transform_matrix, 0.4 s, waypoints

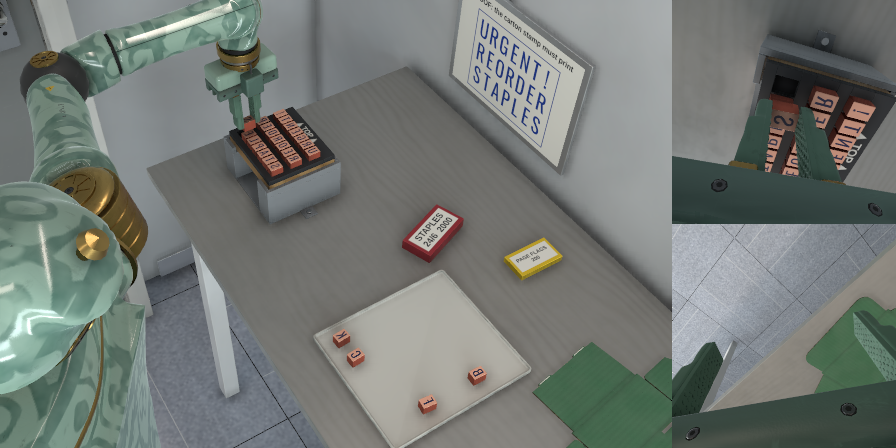R 467 -227 262, 0 0 -100, 0 100 0, 110. L 195 692 135, 1 -2 -100, 81 58 0, 21. Base. Camera 365 -373 1066, -1 66 -75, 100 2 0
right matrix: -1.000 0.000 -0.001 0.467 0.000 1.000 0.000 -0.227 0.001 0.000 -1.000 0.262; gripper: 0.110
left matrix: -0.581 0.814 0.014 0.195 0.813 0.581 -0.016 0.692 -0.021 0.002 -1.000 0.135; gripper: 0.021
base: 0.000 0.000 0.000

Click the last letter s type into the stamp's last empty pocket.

right matrix: -1.000 0.000 -0.001 0.467 0.000 1.000 0.000 -0.228 0.001 0.000 -1.000 0.262
left matrix: -0.534 0.845 0.013 0.186 0.845 0.534 -0.006 0.702 -0.011 0.008 -1.000 0.131; gripper: 0.000
